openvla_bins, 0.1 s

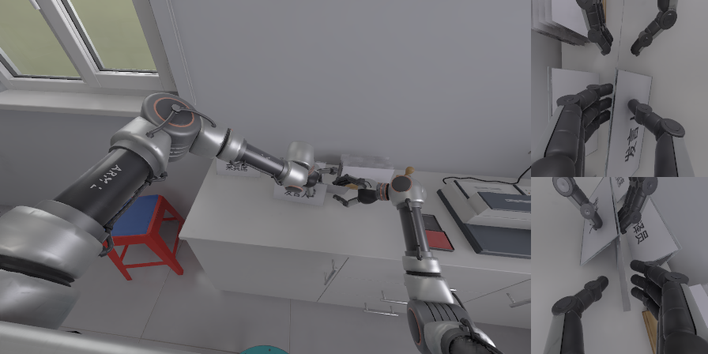R 287 54 783, -68 3 73, 25 -93 27, 32, tips 0 -25 145, 23 24 146, 0 24 146, -23 24 146. L 186 33 767, 38 40 84, -15 92 -36, 21, tips 0 21 144, 23 -17 146, 0 -17 147, -23 -18 146. Base. Camera 646, 0 -70 -71

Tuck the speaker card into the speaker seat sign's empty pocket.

139 129 126 128 128 128 65 128 128 128 128 128 128 128 128 128 128 128 128 128 128 128 128 128 128 12 128 128 128 128 128 128 128 128 128 128 128 128 128 128 128
